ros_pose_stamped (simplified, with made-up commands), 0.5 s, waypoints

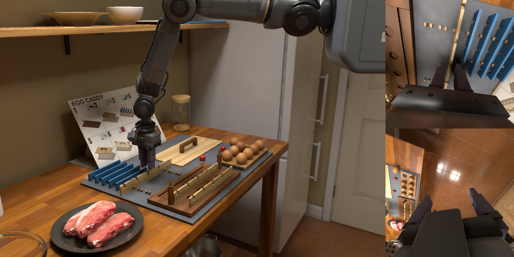R 390 -29 443, 0 0 -100, 0 -100 0, 94. L 92 719 72, 0 0 -100, 49 87 0, 24. Base. Camera -1011 487 559, 95 6 -30, 6 -100 -1
right_pose: {position: {x: 0.3904, y: -0.0289, z: 0.4434}, orientation: {x: 1.000, y: 0.000, z: 0.000, w: 0.000}}
right_gripper: {position: 0.0940}
left_pose: {position: {x: 0.0923, y: 0.7185, z: 0.0723}, orientation: {x: 0.255, y: 0.967, z: -0.002, w: 0.001}}
left_gripper: {position: 0.0243}
base: {forward: 0.0000, left: 0.0000, turn_left: 0.000}

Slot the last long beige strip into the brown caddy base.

right_pose: {position: {x: 0.3904, y: -0.0290, z: 0.4423}, orientation: {x: 1.000, y: 0.000, z: 0.000, w: 0.000}}
left_pose: {position: {x: 0.0922, y: 0.7205, z: 0.0583}, orientation: {x: 0.255, y: 0.967, z: 0.000, w: -0.003}}
base: {forward: 0.0001, left: 0.0001, turn_left: 0.000}
